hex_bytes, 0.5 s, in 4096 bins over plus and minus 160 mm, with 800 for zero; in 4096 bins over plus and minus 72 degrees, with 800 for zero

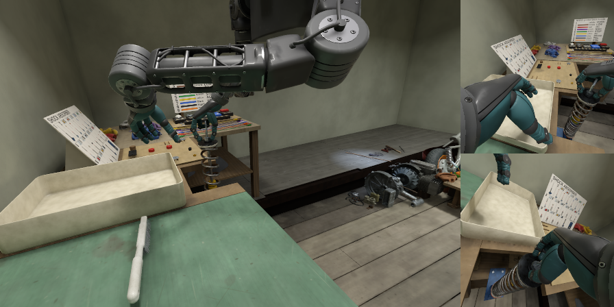R -104 215 771, 0 100 1, -99 0 13, 31, tips 15 24 124, 24 69 125, 6 70 125, -10 40 66. L -193 150 578, 30 87 39, 79 0 -61, 91, tips 15 6 124, 21 -99 125, 4 -100 125, -13 -99 121. Base. Camera 1182, -2 35 94, 100 7 0

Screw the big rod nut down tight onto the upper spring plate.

8207E681080A7FE1B4ABF8008008008008008008008008008008008008008008008008008000E5800800800800800800800800800800800800800800800
